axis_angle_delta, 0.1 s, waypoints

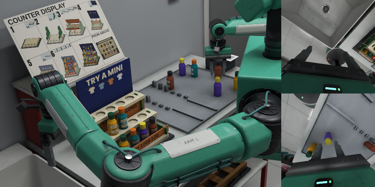R 309 -530 126, -1 0 -100, 96 28 -1, 41. L 617 343 260, 0 0 -100, 0 -100 0, 110. Base. Camera 36 1181 939, 32 -83 -46, -94 -32 -8

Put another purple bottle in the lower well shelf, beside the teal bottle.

right position: 0.0 0.0 -0.3; rotation: -0.70 0.23 -0.68 0.2
left position: 0.0 0.1 -0.1
base: 0.0 0.0 0.0
